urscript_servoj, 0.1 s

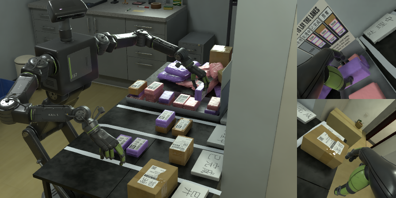R joints 68 65 -73 99 58 -53 36, 559 -325 186, 8 1 -100, 99 9 8, 84, tips 15 -3 125, 23 96 125, 6 96 125, -10 40 66, -21 39 59. L joints 56 80 -66 84 72 -38 18, 524 530 161, 11 2 -99, -99 -12 -11, 35, tips 15 -29 124, 24 -79 126, 7 -79 125, -10 -42 56, -22 -42 51. Torso joints 414. Base. Camera 1379 -1249 1073, -51 74 -45, 83 56 -2
servoj([1.1933, 1.1268, -1.2725, 1.7339, 1.0056, -0.9282, 0.6326]) # right
rq_move(33) # right
set_thumb([0.015, -0.003, 0.125]) # right
set_index([0.023, 0.096, 0.125]) # right
set_middle([0.006, 0.096, 0.125]) # right
set_ring([-0.010, 0.040, 0.066]) # right
set_little([-0.021, 0.039, 0.059]) # right
servoj([0.9801, 1.3880, -1.1551, 1.4712, 1.2653, -0.6582, 0.3122]) # left
rq_move(162) # left
set_thumb([0.015, -0.029, 0.124]) # left
set_index([0.024, -0.079, 0.126]) # left
set_middle([0.007, -0.079, 0.125]) # left
set_ring([-0.010, -0.042, 0.056]) # left
set_little([-0.022, -0.042, 0.051]) # left
set_torso([0.414])
set_base([0.000, 0.000, 0.0000])

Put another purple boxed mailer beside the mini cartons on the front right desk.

servoj([1.1936, 1.1365, -1.2709, 1.7528, 0.9997, -0.9322, 0.6430]) # right
rq_move(32) # right
set_index([0.023, 0.097, 0.126]) # right
servoj([0.9760, 1.4011, -1.1555, 1.4833, 1.2684, -0.6506, 0.3153]) # left
rq_move(201) # left
set_thumb([0.018, -0.057, 0.112]) # left
set_index([0.023, -0.063, 0.123]) # left
set_middle([0.005, -0.064, 0.121]) # left
set_ring([-0.010, -0.043, 0.056]) # left
set_little([-0.021, -0.042, 0.051]) # left
set_base([-0.010, 0.003, 0.0061])
